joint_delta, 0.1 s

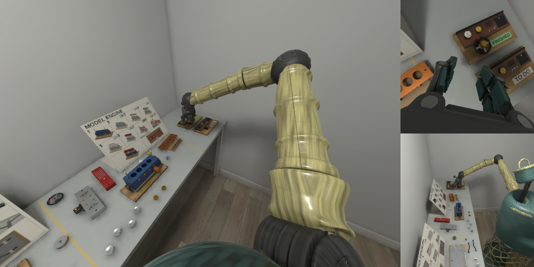R joints 129 45 32 97 -92 -47 -116, 875 -413 108, 44 -13 -89, -28 -96 1, 54. Torso joints 559. Base. Camera 124 -47 622, 68 -43 -60, -53 -85 0

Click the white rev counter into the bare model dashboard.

R506450498536452475667500 B500500500
